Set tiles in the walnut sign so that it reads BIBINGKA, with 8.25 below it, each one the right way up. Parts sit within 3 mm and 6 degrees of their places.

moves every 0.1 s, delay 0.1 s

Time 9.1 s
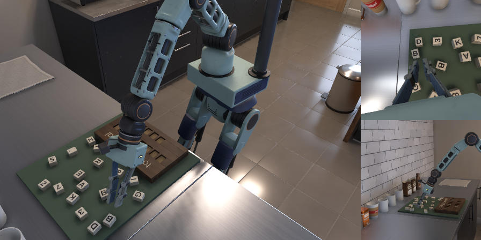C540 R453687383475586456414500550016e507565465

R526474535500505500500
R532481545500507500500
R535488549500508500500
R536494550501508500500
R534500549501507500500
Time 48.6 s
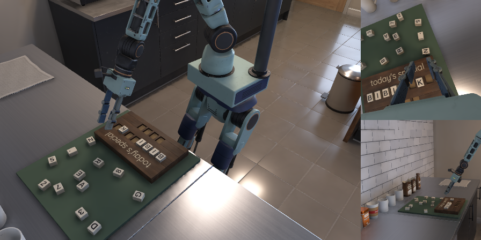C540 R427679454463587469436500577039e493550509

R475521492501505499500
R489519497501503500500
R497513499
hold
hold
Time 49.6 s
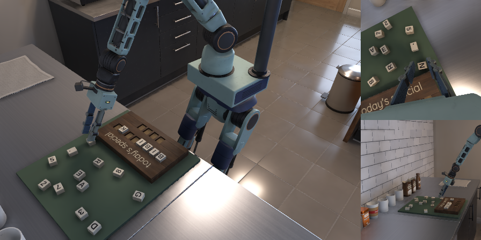C540 R417688451462588472441500581039e486556501

R501510500
R500509500
R500507500
R500505500499500500482
hold
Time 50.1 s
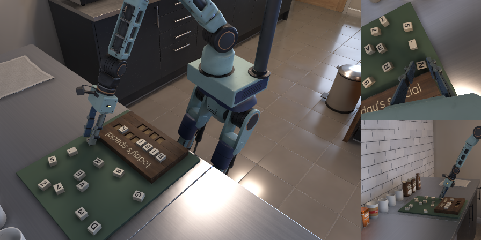C540 R418693451462588472441500581039e485558498

R500501500
hold
hold
hold
R500499500
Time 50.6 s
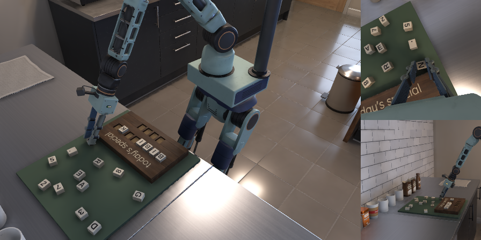C540 R418693451462588472441500581029e485558498

R501491500
R503482500501498500500
R509478500501490500500
R515478499500481500500
R519479499499475500500e491498562
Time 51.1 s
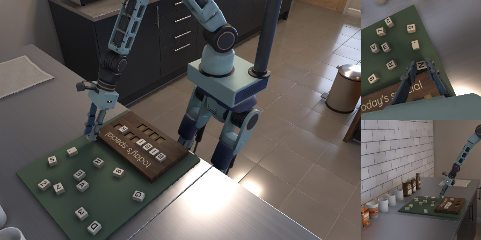C540 R421686451464588469433499575029e486554511

R524484499500470499500e488506563
R528488498500466499500e485514561
R531491497499462499500
R534493497499459499500
R535495497499457500500
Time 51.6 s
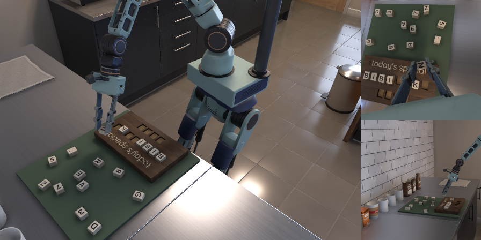C540 R436678450489589455402499522029e478562542

R535498497499458500500
R534501497499458499500
R531504498499460499500
R526507498500464500500
R520509499500470500500
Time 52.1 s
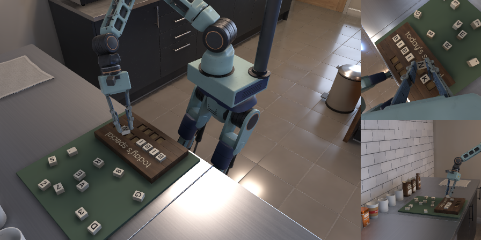C540 R454678449524588460415499447029e465581551

R513511499500481500500
R506512499500491500500
R502508500500496500500
hold
R500500500
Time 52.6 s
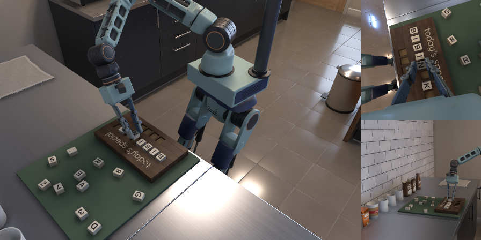C540 R458683449534588467431499427029e461587548

hold
hold
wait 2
R500504500
R500507500
R500507500
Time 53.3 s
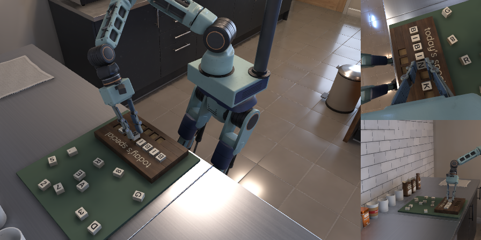C540 R458685449534588467431499427029e460588548

R499506500
R499505500
R500505500
R500505500
R500504500
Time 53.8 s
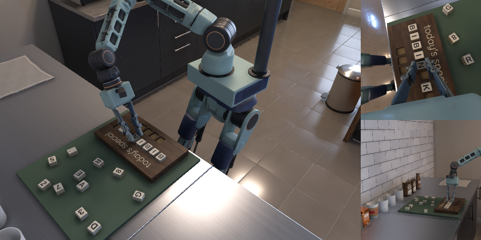C540 R458688449533588467431499427029e460589548

R500502500
hold
hold
R500501500500500500510
R500501500500500500508
hold
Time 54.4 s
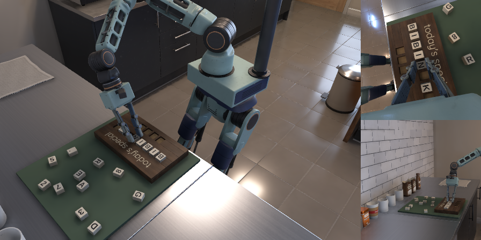C540 R458688449534588467431499427036e459589548

hold
R501496499
R501489498
R501484491500505500500
R503481478500513500500
